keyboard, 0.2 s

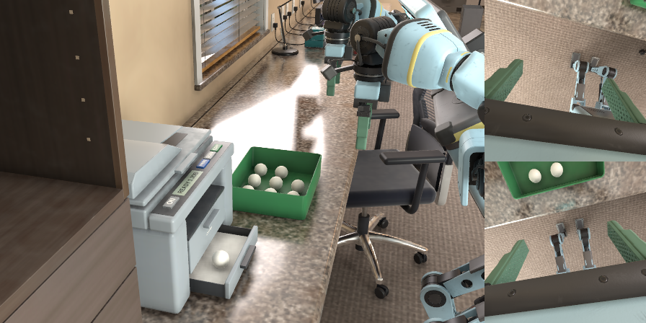R 255 437 1428, 0 100 0, 28 0 96, 110. L 259 427 1050, 0 100 0, 28 0 96, 110. Camera 791, 0 43 90, 100 0 0

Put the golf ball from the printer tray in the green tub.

L> x40
